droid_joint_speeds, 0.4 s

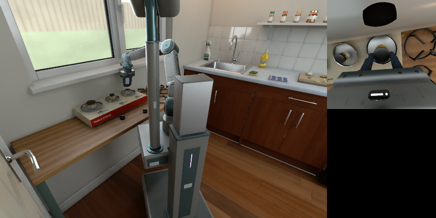R joints 17 41 63 91 -42 62 23, 577 240 154, 15 10 -98, 53 -85 -1, 47. Torso joints 429. Base. Camera -701 273 605, 85 -23 -48, -26 -97 0

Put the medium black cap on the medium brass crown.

[-0.03, 0.06, -0.08, 0.08, -0.05, -0.12, 0.04, 0.64, 0.000, 0.000, 0.000, 0.000]
